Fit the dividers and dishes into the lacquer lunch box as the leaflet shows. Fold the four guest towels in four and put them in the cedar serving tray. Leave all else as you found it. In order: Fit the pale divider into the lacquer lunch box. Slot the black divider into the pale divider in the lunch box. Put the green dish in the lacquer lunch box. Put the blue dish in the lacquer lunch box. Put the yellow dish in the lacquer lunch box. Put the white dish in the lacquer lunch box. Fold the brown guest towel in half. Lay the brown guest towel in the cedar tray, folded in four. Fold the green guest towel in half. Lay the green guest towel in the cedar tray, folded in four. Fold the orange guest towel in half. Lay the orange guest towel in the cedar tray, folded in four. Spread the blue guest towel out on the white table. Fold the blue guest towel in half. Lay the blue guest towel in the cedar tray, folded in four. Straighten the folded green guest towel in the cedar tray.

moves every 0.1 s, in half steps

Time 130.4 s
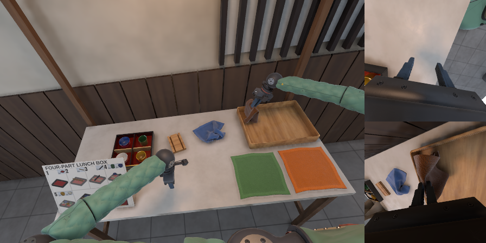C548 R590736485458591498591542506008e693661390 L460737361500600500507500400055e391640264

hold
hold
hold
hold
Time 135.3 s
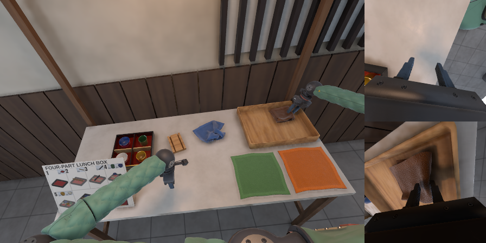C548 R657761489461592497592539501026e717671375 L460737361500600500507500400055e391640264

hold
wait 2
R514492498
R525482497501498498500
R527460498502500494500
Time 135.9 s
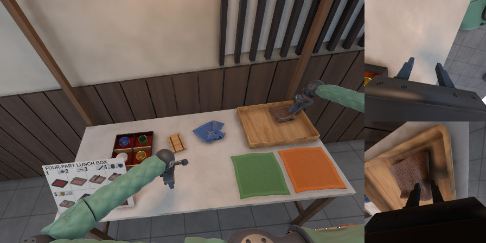C548 R660759489462592497592538501026e718670375 L460737361500600500507500400055e391640264

R519442495500502490500
R509434492500504487500
R502436484500504487508
R489450471500510484500e507460508
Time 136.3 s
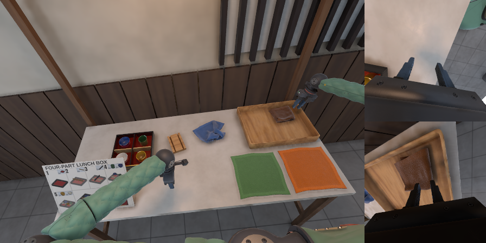C548 R661746487470595499595530498033e723662373 L460737361500600500507500400055e391640264

R476466456499514482515e509466502
R468474450498516480500e503474502
R470478448496516482506e499478504
R470478448498516483500e497478508
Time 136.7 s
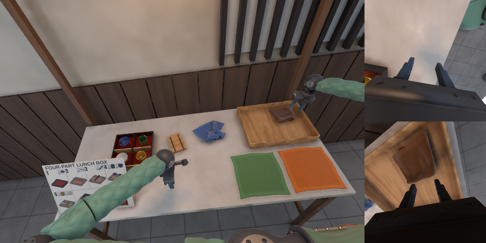C548 R655741477484599500598516486047e728654372 L460737361500600500507500400055e391639264

R468476447499516482507e495476509
R469478445499516482500
R470478448498514483500
R477480459497512488500
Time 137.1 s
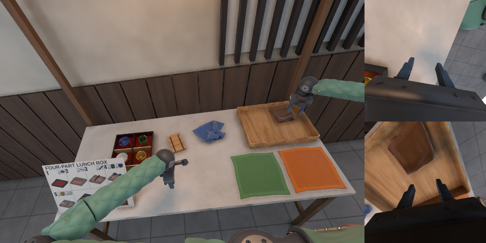C548 R648737466497600501597503475054e729648372 L460737361500600500507500400055e391640264

R485488473497508490500
R496494486
R499496494500500500503
R502498497500500500500
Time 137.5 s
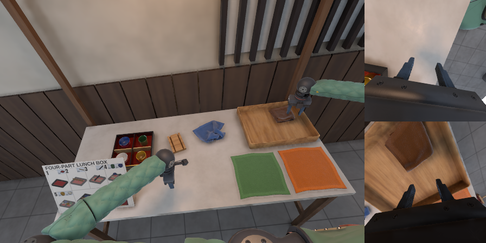C548 R646736464500600500596500473055e729646373 L460737361500600500507500400055e391640264

hold
R501496498
hold
hold
hold
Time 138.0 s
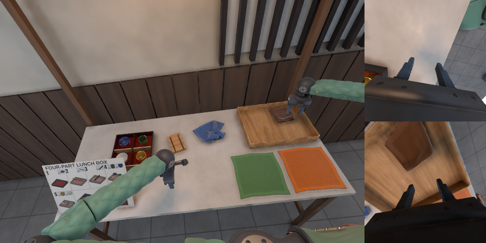C548 R646736464500600500596500473057e728646373 L460737361500600500507500400055e391640264

R494498482500508500500 L522498502
R484500465500516500500 L543500506
R474502449500524500500 L567502512
R464502433499530502500 L584504516
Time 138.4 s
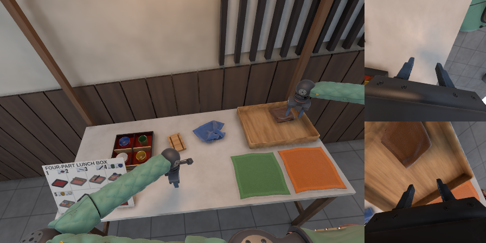C548 R643736458501600500593499463057e730647372 L468738363500600500507500400055e391643270

R460502428499534502500 L593504517
R460504425500536500500 L596504517e520536597
R461504423500534500500 L594504516
R461502423500534500500 L593504517
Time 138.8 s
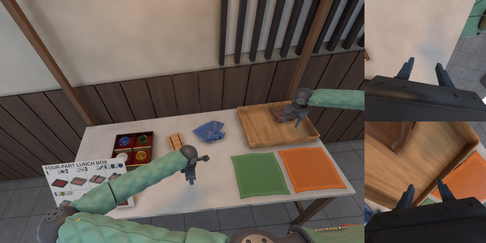C548 R634737443500600500581500441057e732647370 L488739367500600500507500400055e395650288

R460502425500534500500 L594506516
R460502428499534502500e495510503 L593504515
R461502426499534502500e491512505 L594504516
R460502425500534500500e489512507 L596504517
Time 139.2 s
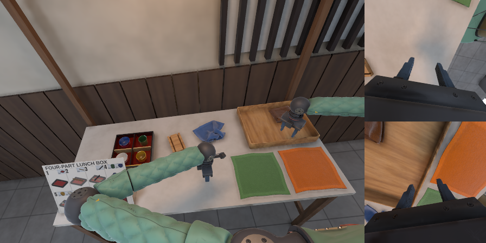C548 R625739427500600500563500422057e733649369 L507741370500600500507500400055e402659306

R460502425500534500500e485516509 L593504517
R461504426499534502500e487518507 L592504516e555536592
R461502426499534502500 L592504516e559534590
R460502428500534500500 L593504517e563534588
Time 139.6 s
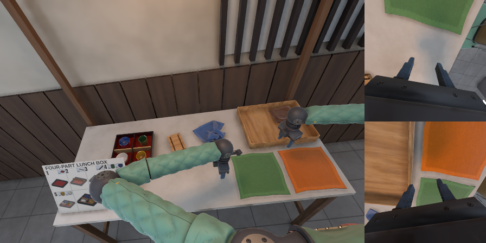C548 R616740412500600500541500409057e731652370 L527743374500600500507500400055e413666325

R460504428500534500500 L593506517e568538584
R463506430500534500500 L589506516e568532579
R465514432499536502500 L583512514
R467522438500532500500 L571520513503500500500
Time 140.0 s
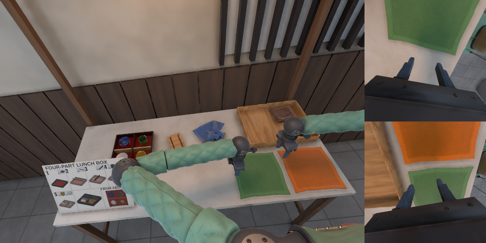C548 R608742397500600500517500401057e728656371 L546745378500600500507500400055e427673341

R471540444500522500500 L560536511
R472558448 L549550508
R478576457 L535564507500500500500
R484580469e475548503 L521568506
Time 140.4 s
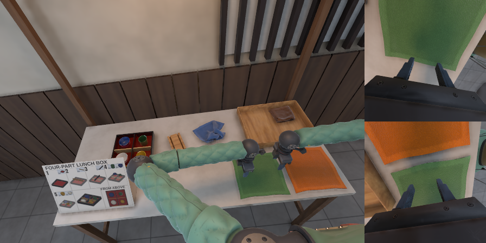C548 R602754387500600500507500400057e723666372 L556755381500600500507500400055e437681347

R490564480e480536502 L510552503
R494542485e486524502 L507534501
R497518490 L502516497
hold
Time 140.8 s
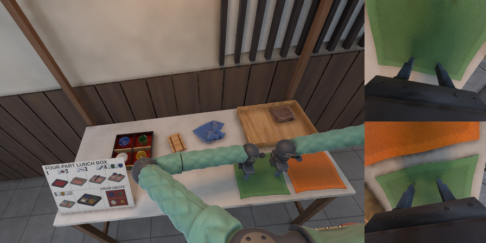C548 R601764384500600500507500400057e720671372 L558764381500600500507500400055e439686347

hold
hold
hold
hold
R500498500 L498498499
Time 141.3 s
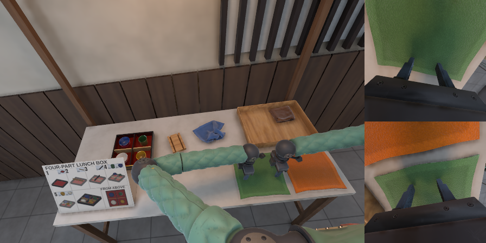C548 R600764384500600500507500400057e720672372 L558764381500600500507500400055e439686347

R498498499
R498498499
hold
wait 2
R500502497 L498502499
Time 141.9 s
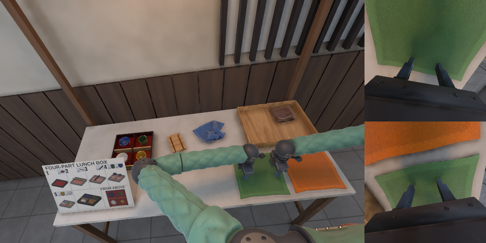C548 R600764384500600500507500400057e720672373 L558764381500600500507500400055e439686347

R500506497 L498506499
R498512499 L500512497
R500514500 L501514498
R501512498 L501512498
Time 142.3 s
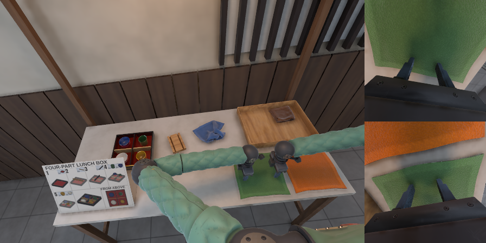C548 R600767384500600500507500400057e720673372 L558767381500600500507500400055e439687347

R500506497 L500506500
L500502497
R500498497500500500497 L500500497
hold
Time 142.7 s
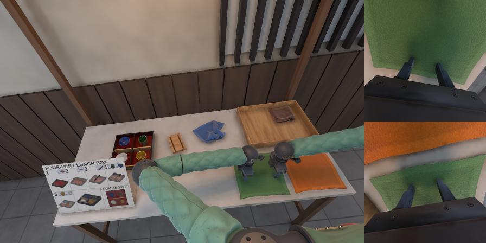C548 R600768384500600500507500400057e719674372 L558768381500600500507500400055e439688346

hold
R500498500
hold
hold
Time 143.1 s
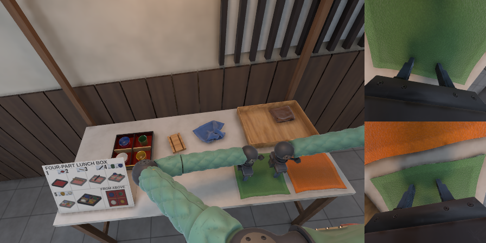C548 R600768384500600500507500400054e719674372 L558768381500600500507500400055e439688346

R500498497
R500498497500500500503
hold
hold
R501502498500500500497 L501500498
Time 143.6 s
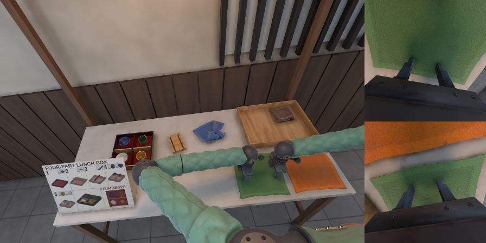C548 R600768384500600500507500400057e719674372 L558768381500600500507500400055e439688346

R501504498 L501502498
R500504497 L500504497
L500504497
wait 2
R501502498500500500503
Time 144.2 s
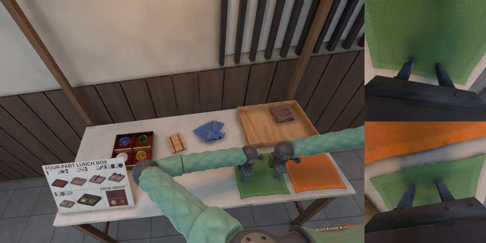C548 R600769384500600500507500400054e719674372 L558769381500600500507500400055e440688346

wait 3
R501504498500500500497
hold
hold
R501502498500500500490 L501504498498500499493
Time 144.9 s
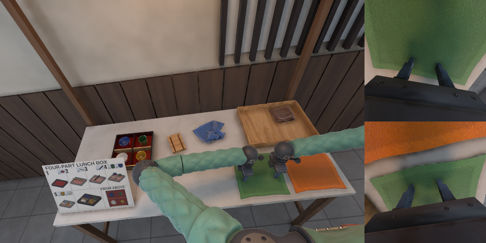C548 R600769384500600500507500400057e719674372 L558769381500600500507500400055e440688346

hold
R501504498 L500502497500500500500
hold
R500502497501500498503
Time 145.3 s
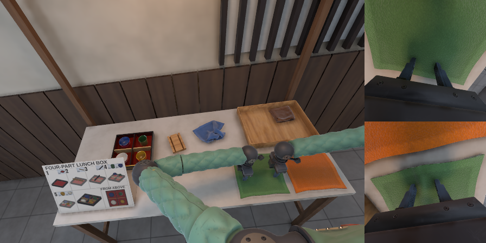C548 R600769384499600500507500400047e719674372 L558769381500600500507500400048e440688346

L498504499
R501504498500500500497 L498504499500500500495
hold
R502502497 L500502497
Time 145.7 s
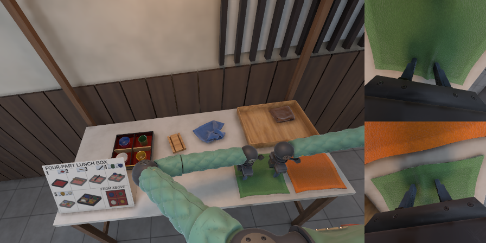C548 R600769384500600500507500400044e719674372 L558769382500600500507500400043e440688346

hold
R501504498500500500493 L500504497500500500494
hold
R500502497500500500495 L500504497500500500494
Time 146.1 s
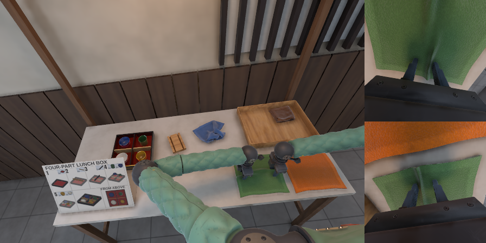C548 R600769384500600500507500400037e719674372 L558769382501600500507500400037e439688346

hold
R501504498500500500494 L500502497499500502495
hold
R501502498501500498494 L500504497500500500493
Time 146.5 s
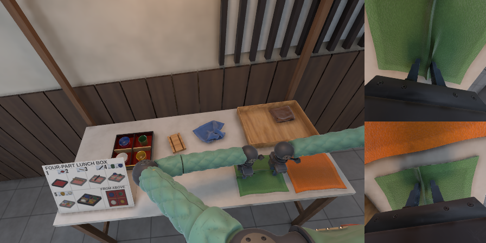C548 R600769384499600500507500400027e719674372 L558769381500600500507500400027e440688346

hold
R500504497500500500494 L500504497500500500495
hold
R501502498500500500495 L500504497500500500494
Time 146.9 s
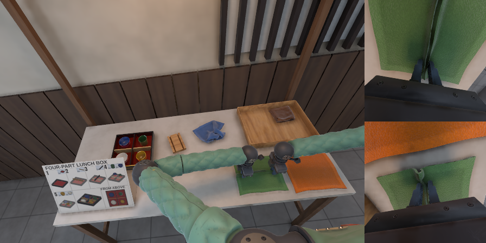C548 R600769384500600500507500400015e719674372 L558769382500600500507500400015e440688346

hold
R501504498500500500496 L500502497500500500497
hold
L500504497
hold
R502502497
hold
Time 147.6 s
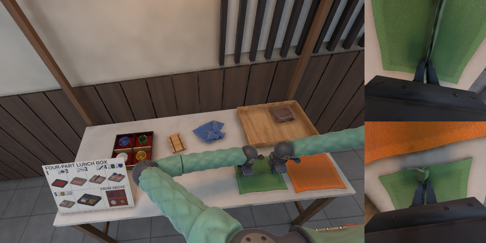C548 R600769384500600500507500400007e719674372 L558769382500600500507500400007e440688346

R501504498
hold
hold
hold
hold
hold
hold
hold
hold
hold
hold
hold
hold
hold
R501502498
hold
hold
R501504498
L498502496
hold
L500504497
hold
hold
hold
hold
hold
hold
R501502498
hold
R501504498
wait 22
R501492498 L500492497
R502478497 L500478497
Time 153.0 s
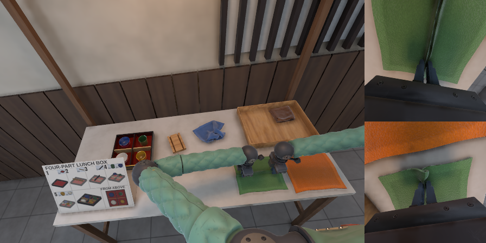C548 R600768384500600500507500400007e719674372 L558768381500600500507500400007e439688346

R501462496 L498462499
R500448497 L498448499
R502444501 L500444500500500503500
R502444504 L500444503
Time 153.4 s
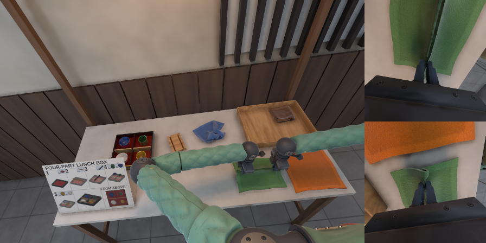C548 R600759384500600500507500400007e721670372 L558759382500600500507500400007e438684347

R500446510 L501444508
R499448514 L499446514
R499448517e496468512 L498448519
R498448522 L497448520
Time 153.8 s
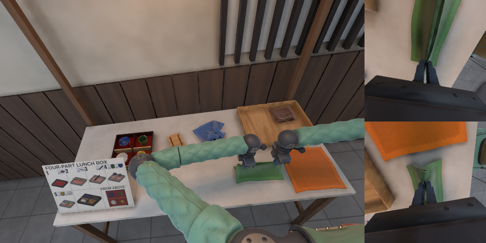C548 R600748388500600500507500400007e722663374 L557748385499600500507500400007e438679350

R497454526500500497500 L497454526e503476515
R498460532 L498460532e506476518
R498468542 L497468543e509480517
R497478549 L496480548e512488517
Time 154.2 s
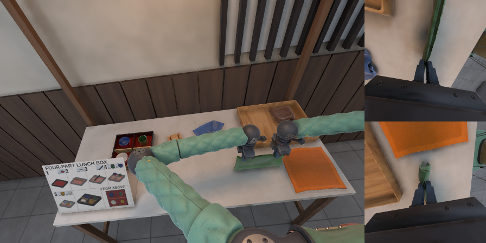C548 R600740395501600500507500400007e721658376 L557740392500600500507500400007e438674352

R496488550 L496488550e515492517
R496494550 L496492550
R497494539 L497494539
R498494522 L498496522
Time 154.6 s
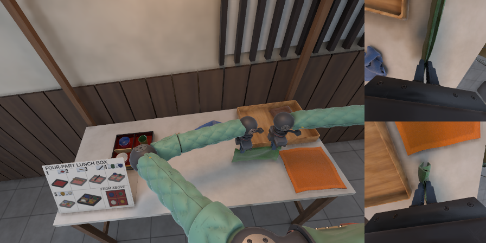C548 R599738405501600500507499400007e719657378 L556738403499600500507500400007e440672355

R500494510 L498496509
hold
hold
hold
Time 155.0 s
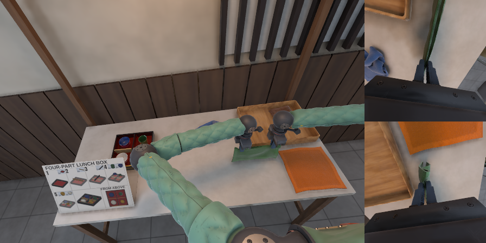C548 R599738407501600500507500400007e718656378 L556738404499600500507500400007e441672355

hold
hold
L501496498
hold
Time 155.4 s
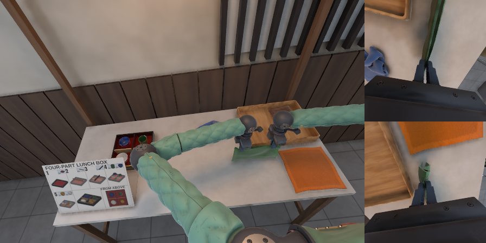C548 R599738407501600500507500400007e718656378 L556738404499600500507500400007e441672355

hold
hold
hold
hold
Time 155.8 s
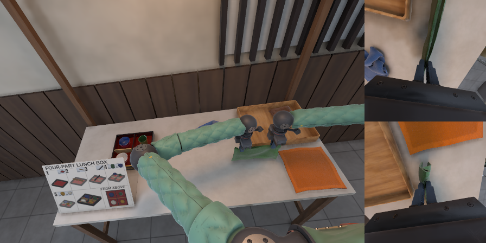C548 R599738407501600500507500400007e719656378 L556738404499600500507500400007e441672355

hold
hold
R500498497 L500498497
R501502493502500501500 L501502493503498500500
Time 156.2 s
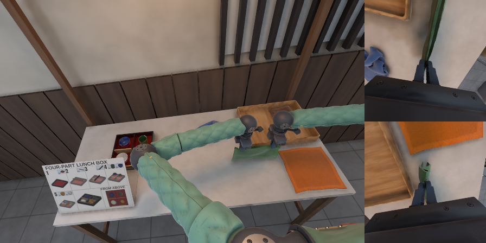C548 R599738407501600500507500400007e718656378 L556738404499600500507500400007e441672355

R501506486504500501500 L500506487504498501500
R502512478507500501500 L502512478507500501500
R503516474509500502500 L503516474508500499500
R502518471509500502500 L502518471510500500500
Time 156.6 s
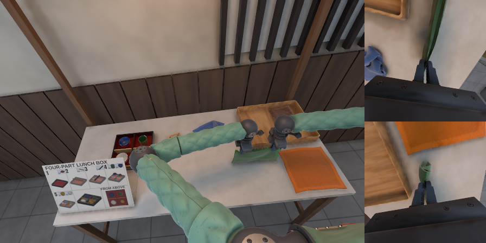C548 R599741403500600504507504400007e720658377 L556741400500600504507504400007e439674353

R502518471510500500500 L501516473510500500500
R503518474510500500500 L501516473510500500500
R501518473512500501500 L502518471510500500500
R501518473512500501500 L503518474510500500500
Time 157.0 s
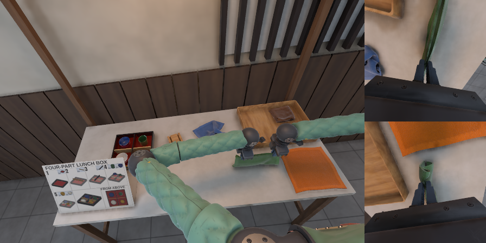C548 R599745398499599512506512401007e721661375 L557745395499599512507512401007e438676351

R502518471512500501500 L504518472510500500500
R503518474512500501500 L504518472512500501500
R503518474512500501500 L504518472513500503500
R503518474513500500500 L503518474514500501500
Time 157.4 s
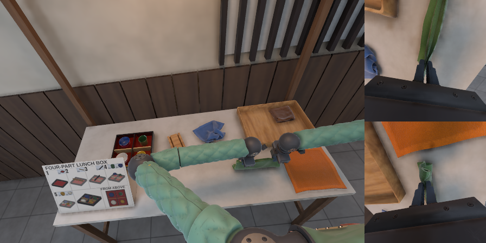C548 R600749393498598520506520402007e723665373 L557749390499598520507520402007e437680348

R501518473513500500500 L501516473513500500500e496510492
R501516473514500501500 L500518474513500500500
R501516473514500501500e498516496 L500518474513500500500
R501518473513500500500 L501518473513500503500
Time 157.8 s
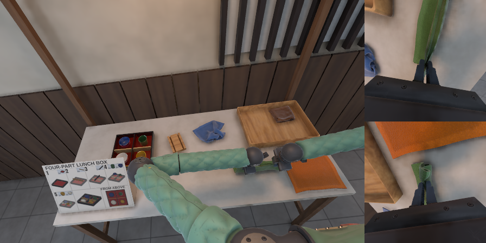C548 R600754387498596529506529405007e723669371 L558754384499596529507529404007e436683346

R503518474513500500500 L503516474513500503500
R503518474513500503500 L504518472513500500500
R504518472513500503500 L503518474513500500500
R503518474514500501500 L501516476514500501500
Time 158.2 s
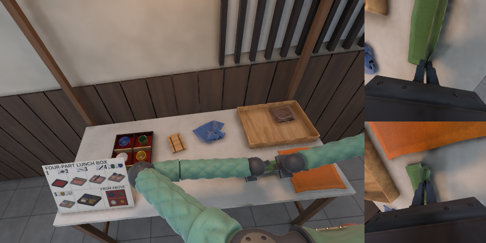C548 R600758382497593537505538407007e723674369 L558758379498593537507537408007e436687343

R501518473514498501500 L501518473514500501500
R501518473513500500500 L501518473514500501500
R503516474513500500500 L501518473513500503500
R503518474514500501500 L503518474513500503500
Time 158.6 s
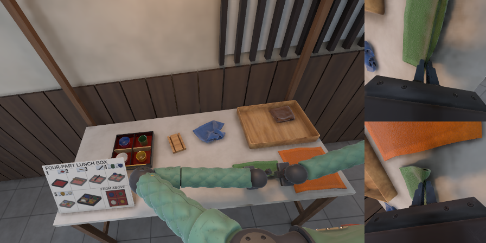C548 R601762377496589546506546411007e722680367 L558762374497589546506546412007e437692340

R503516474514500501500 L504516475513500500500
R502512478510500500500e493514499 L502512478510500500500
R500506487507500501500e492504504 L501506486507500501500
L501502493
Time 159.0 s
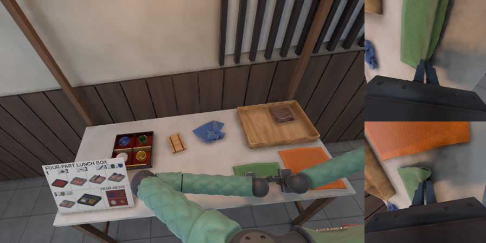C548 R601765373496585553505553415007e721684366 L559765370497585552506553415007e437696338

R501500496
R501498498
hold
hold
R501498498500500500517 L500498497502500501517
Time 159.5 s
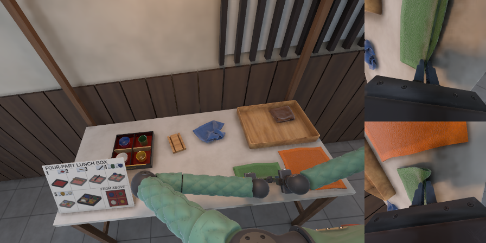C548 R601765373496585553505553415007e721684366 L559765370497585553506553415007e437696338

hold
hold
hold
hold
hold
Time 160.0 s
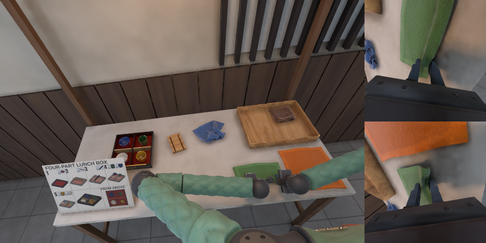C548 R601765373496585553505553415024e722684366 L559765370496585553506553416024e437697338

R499496482501500498500e481480524 L501496483
R502492466e469460539 L503494467498500499500e500502500
R501478457494494495500e477456535 L501482457491500498500e497494500
R502464456486488492505e494460521 L501464457486500499505e493486505
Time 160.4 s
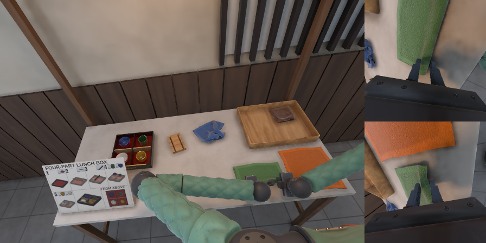C548 R601764367496586552508552415024e718678372 L559764364497586551506551414024e437697338

R503452464480484490500e501452518 L497452465478500498500e491476505
R501448476476480489507e502440520 L497448475476500499507e487468510
R496458489477478490500e498440522 L491454488478500498500e485464509
R488470499482474491500e494448521 L487464494480500500500
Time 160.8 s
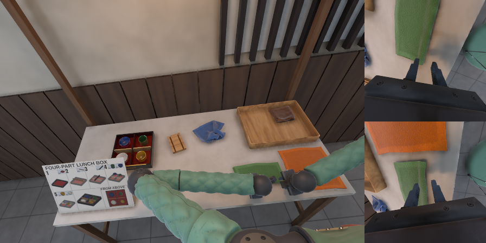C548 R601754362497593538524537410031e718667376 L558754359498593537506537407031e434691339

R485482506486470492500e491456518 L482476504486498499500
R483490509491468493505e486462517 L479484507490500500505
R481494511493466492500e482464519 L478488508491500498500
R480496512495466493500e480464520 L481486508491500498500
